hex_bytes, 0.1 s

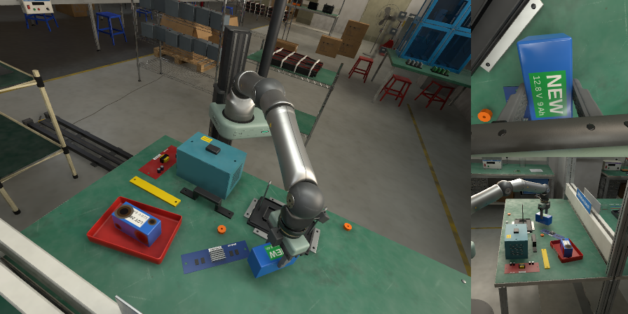R 213 574 316, 0 100 0, 39 0 -92, 56. Base. Camera 662, 11 63 77, 98 -17 0

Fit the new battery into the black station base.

87577F7DB7F77FE8DF965800800800
